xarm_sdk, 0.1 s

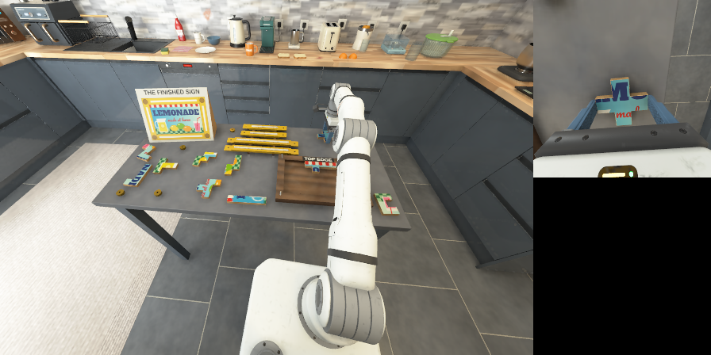R 804 -32 17, 0 0 -100, 99 12 0, 88. Base. Head 9 50. Camera -1 162 594, 63 10 -77, 15 -99 0
arm.set_servo_cartesian([804.3, -31.5, 16.8, 179.9, 0.1, 96.6])
arm.set_gripper_position(681)
base.move(0.0, 0.0, 0.0)
head.move(8.8, 50.4)

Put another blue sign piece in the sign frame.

arm.set_servo_cartesian([804.5, -31.5, 24.4, 179.9, 0.1, 96.6])
arm.set_gripper_position(604)
